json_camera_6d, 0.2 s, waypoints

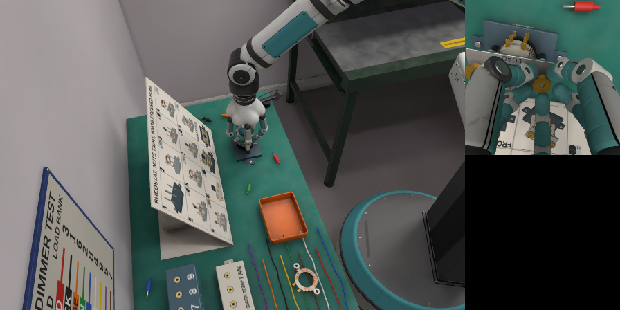R 43 -57 1049, 7 61 79, -52 70 -50, 25, tips 0 -21 147, 19 -6 146, 12 16 147, -12 16 146, -19 -7 146. Camera 884, -7 -62 -78
{"arm": {"position": [0.043, -0.057, 1.049], "rotation": [0.853, 0.372, -0.368, -0.518, 0.697, -0.496], "gripper": 0.025, "thumb": [0.000, -0.021, 0.147], "index": [0.019, -0.006, 0.146], "middle": [0.012, 0.016, 0.147], "ring": [-0.012, 0.016, 0.146], "little": [-0.019, -0.007, 0.146]}}

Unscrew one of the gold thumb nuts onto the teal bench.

{"arm": {"position": [0.043, -0.058, 1.049], "rotation": [0.547, 0.634, -0.546, -0.834, 0.468, -0.292], "gripper": 0.025, "thumb": [0.000, -0.021, 0.146], "index": [0.019, -0.006, 0.146], "middle": [0.012, 0.017, 0.146], "ring": [-0.012, 0.016, 0.146], "little": [-0.019, -0.007, 0.146]}}
